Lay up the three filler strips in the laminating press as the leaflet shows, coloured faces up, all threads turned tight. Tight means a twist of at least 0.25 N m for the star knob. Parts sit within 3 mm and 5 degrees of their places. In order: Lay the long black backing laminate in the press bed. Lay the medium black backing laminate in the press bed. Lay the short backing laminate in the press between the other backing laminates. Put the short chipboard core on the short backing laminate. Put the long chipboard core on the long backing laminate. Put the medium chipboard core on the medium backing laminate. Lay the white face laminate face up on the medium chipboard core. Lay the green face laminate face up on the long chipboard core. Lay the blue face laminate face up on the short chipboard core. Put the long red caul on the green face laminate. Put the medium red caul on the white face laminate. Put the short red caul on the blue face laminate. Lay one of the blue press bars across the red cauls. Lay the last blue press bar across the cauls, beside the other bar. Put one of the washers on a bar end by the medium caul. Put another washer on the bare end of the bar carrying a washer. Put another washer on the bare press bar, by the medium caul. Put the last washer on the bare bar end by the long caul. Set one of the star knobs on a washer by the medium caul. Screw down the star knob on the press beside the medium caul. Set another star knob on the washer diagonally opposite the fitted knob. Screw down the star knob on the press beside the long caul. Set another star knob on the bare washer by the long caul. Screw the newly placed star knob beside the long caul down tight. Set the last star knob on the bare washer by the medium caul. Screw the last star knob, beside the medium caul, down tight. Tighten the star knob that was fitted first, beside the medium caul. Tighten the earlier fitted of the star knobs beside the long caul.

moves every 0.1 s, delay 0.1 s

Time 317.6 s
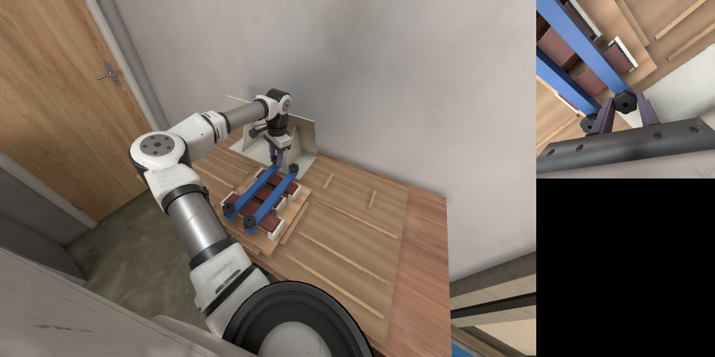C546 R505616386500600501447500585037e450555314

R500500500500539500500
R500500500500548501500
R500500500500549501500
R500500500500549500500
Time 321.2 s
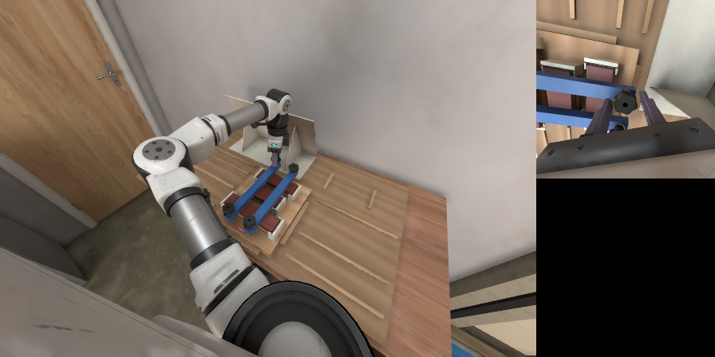C546 R505616386500600500498500600048e450557315

R500500500500450499500
R500499500500462499500
R500500500500482500500
hold
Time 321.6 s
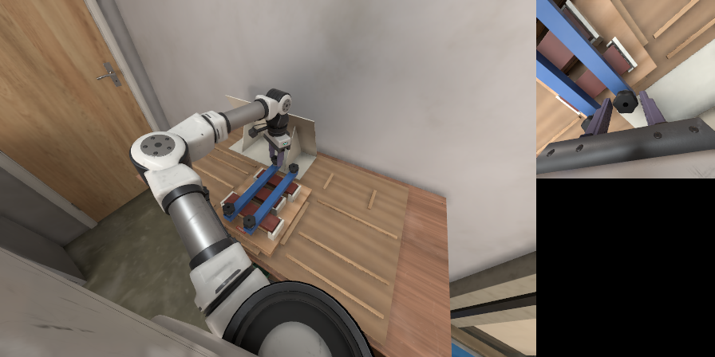C546 R505616386500600500447500585048e450555314

hold
R500500500500500500480
hold
hold
hold
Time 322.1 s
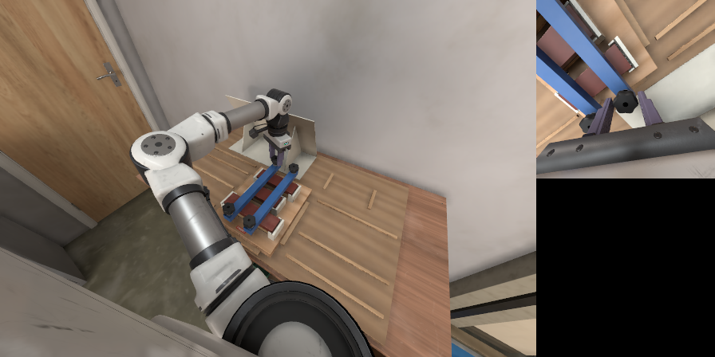C546 R505616386500600500447500585037e451555315

hold
hold
R500500500500512500500
R500500500500531500500
R500500500500545500500
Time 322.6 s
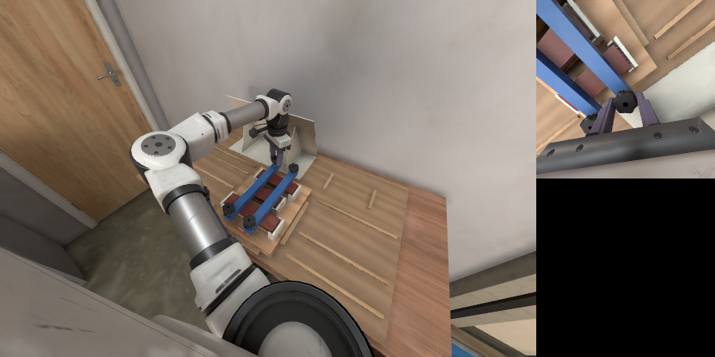C546 R505616386500600500459500591037e450556315

R500500500500549500500
R500500500500549500500
R500500500500549500500
R500500500500550500500
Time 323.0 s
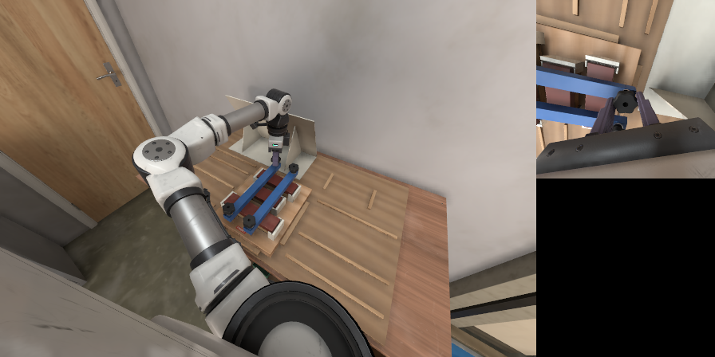C546 R505616386500600500530500595037e450559315

R500500500500550500500
R500500501501549500500
R500500501501549500500
R500500501501550500500
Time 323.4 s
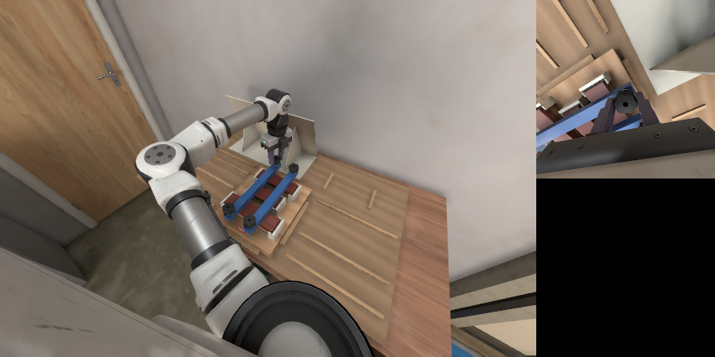C546 R505616386500600500587500550037e449562316

R500500501501550500500
R500500501501549500500
R500500501501549500500
R500500501501538500511
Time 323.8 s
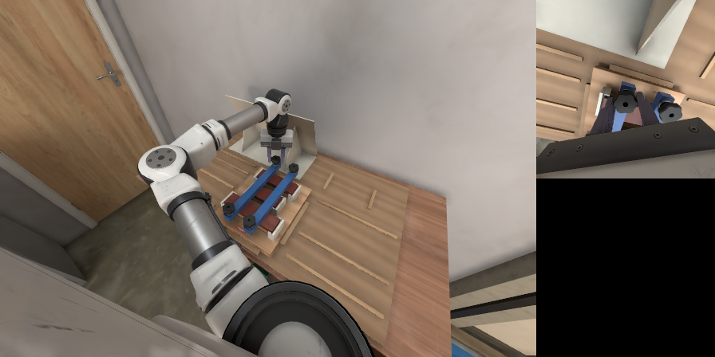C546 R505616386500600500597500477037e449564316

R500500501501519500500
hold
hold
R500500500500488500500
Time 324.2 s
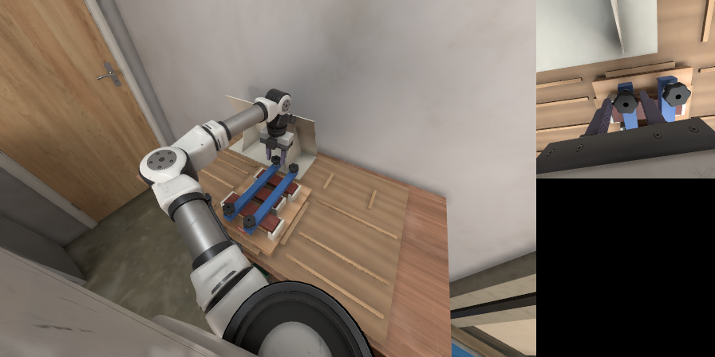C546 R505616386500600500588500453048e449565316

R500500500500469500500
R501500500500455500500
R500500500500451500500
R500500500500451500500
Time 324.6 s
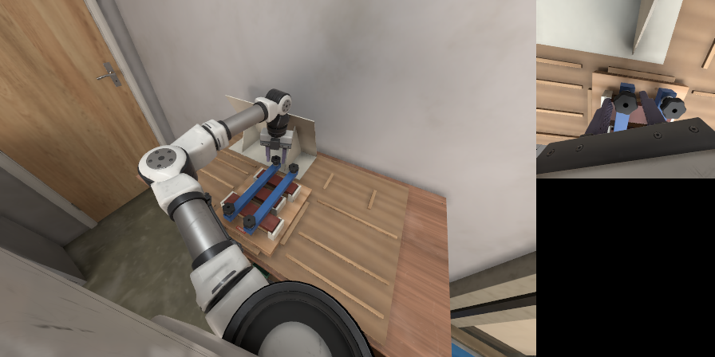C546 R505616386500600500600500500048e449563316

R500500500500450500500
R500500500500450499500
R500500500500451499500
R500500499500451500500
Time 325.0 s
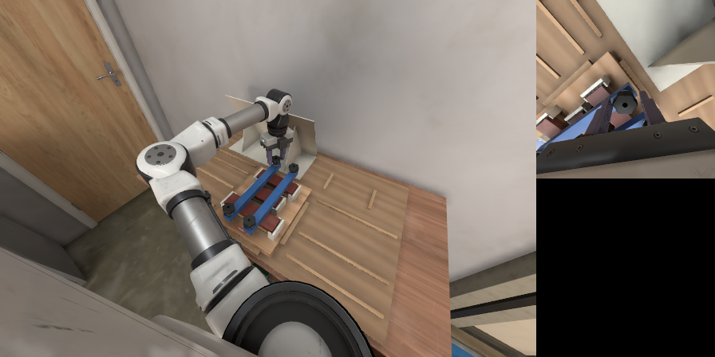C546 R505616386500600501573499568048e449561315

R500500500500451500500
R500500500500451500500
R500500500500450499500
R500500500500450499500
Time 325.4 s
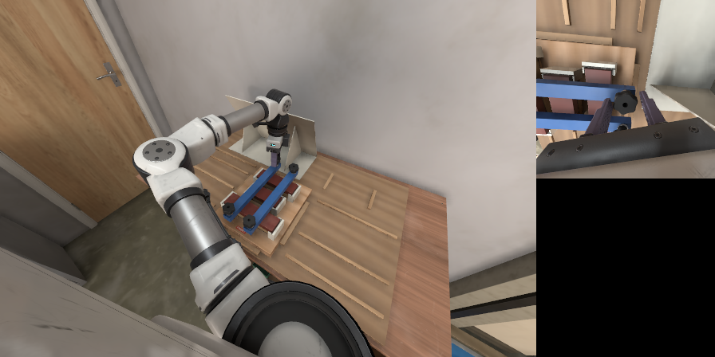C546 R505616386500600501507499600048e450558315

R500500500500451500500
R500500500500462500500
R500500500500482500500
hold
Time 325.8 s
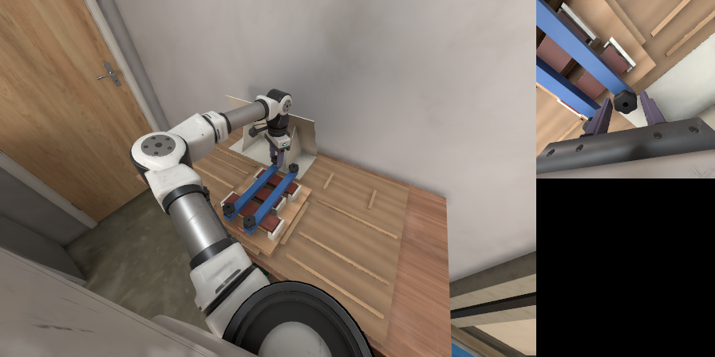C546 R505616386500600501448499585048e450555314

R500500500500500500500
R500500500500500500480
hold
hold
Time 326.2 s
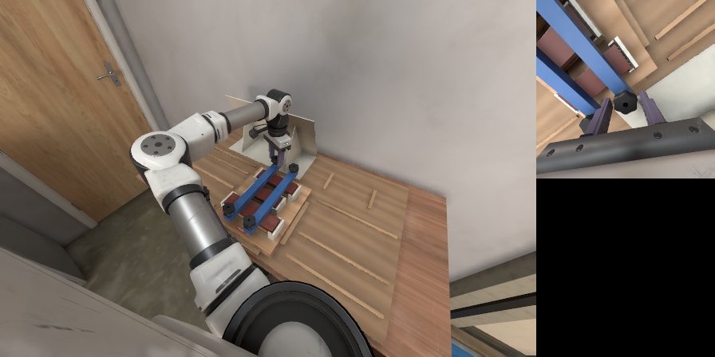C546 R505616386500600501447499585040e450555314

hold
hold
hold
R500500500500511500500
R500500500500531500500
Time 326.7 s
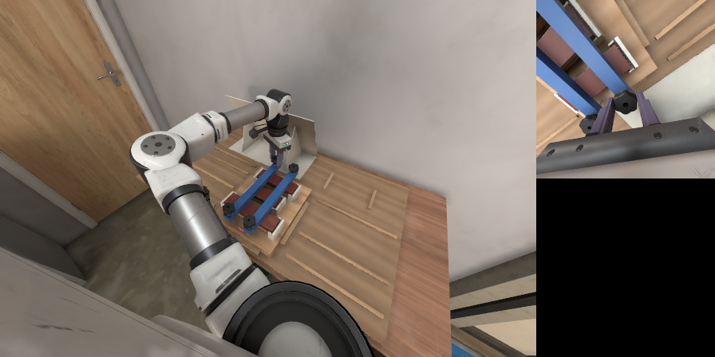C546 R505616386500600501452499588037e450555314

R500500500500545500500
R500500500500549500500
R500500500500549500500
R500500500500550500500
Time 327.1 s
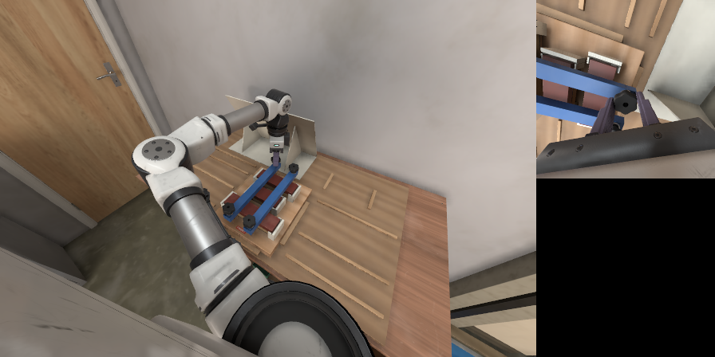C546 R505616386500600500521500598037e450559315

R500500500500550500500
R500500500500549500500
R500500500500549500500
R500500500500550501500
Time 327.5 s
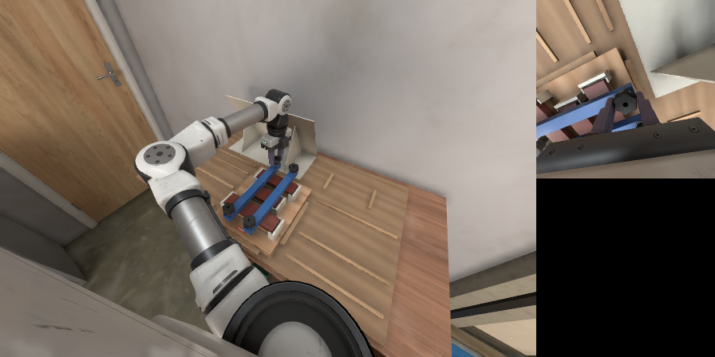C546 R505616386500600500582500557037e449562315

R500500500501550501500
R500500500501549500500
R500500501500549500500
R500500501500550501500
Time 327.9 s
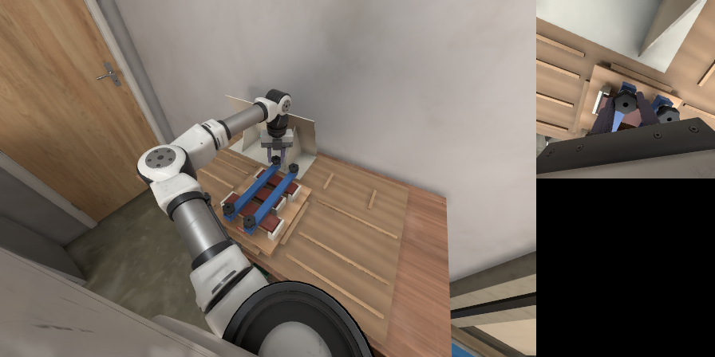C546 R505616386500600500599500486037e449564316

R500500501501538500500
R500500500501518500500
hold
hold
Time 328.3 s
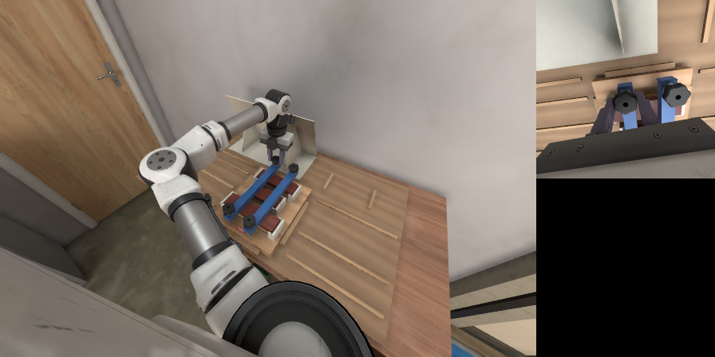C546 R505616386500600500588500453037e449565316

R500500501500500500511
hold
R500500501501500500500
hold
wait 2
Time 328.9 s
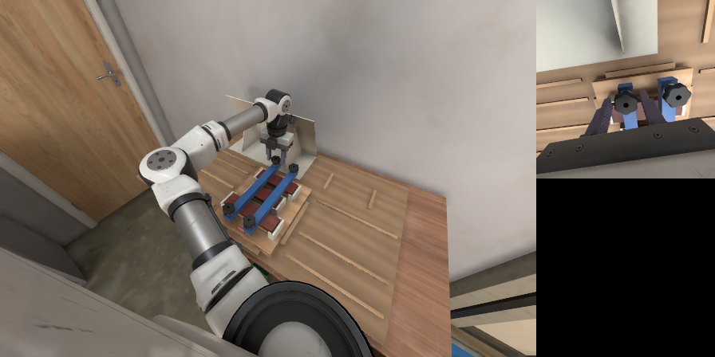C546 R505616386500600501588500453048e449565316

R500500499500497500500
R500500500500479500500
R500500500500460500500
R500500500500452500500
